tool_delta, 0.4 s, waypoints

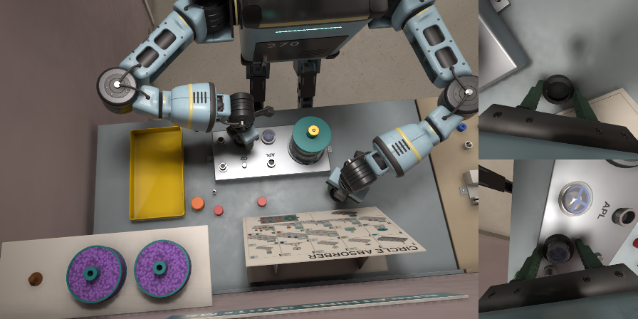R -16 1070 416, 0 100 0, 56 0 -83, 65. L 290 1120 248, 1 100 0, 81 -1 -58, 54. Base. Camera 1133, -2 95 31, 100 2 0

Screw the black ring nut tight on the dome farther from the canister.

R500500499500500400500 L500500500500500500493 B500500500
